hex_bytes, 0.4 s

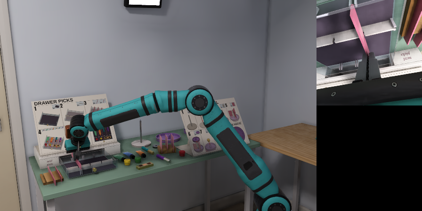R -424 552 1439, -26 85 46, -87 0 -48, 2. Base. Camera 618, 0 20 98, 100 2 0

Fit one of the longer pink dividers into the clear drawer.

8728038E980688F7FBFFF800800800
